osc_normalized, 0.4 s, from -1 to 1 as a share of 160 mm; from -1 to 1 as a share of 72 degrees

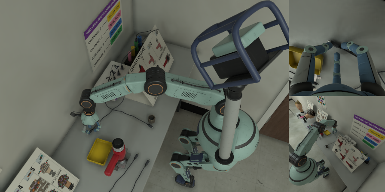R 592 305 26, 3 15 -99, -19 -97 -16, 28, tips 0 -22 147, 19 11 146, -19 11 147. Base. Camera 53 814 1276, 23 -54 -81, -92 -39 0

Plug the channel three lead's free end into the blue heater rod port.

[0.002, 0.010, -0.051, 0.000, 0.000, 0.000, 0.62, 0.000, 0.009, -0.001, 0.000, 0.000, 0.000, 0.000, 0.000, 0.000, 0.000, 0.000, 0.000]
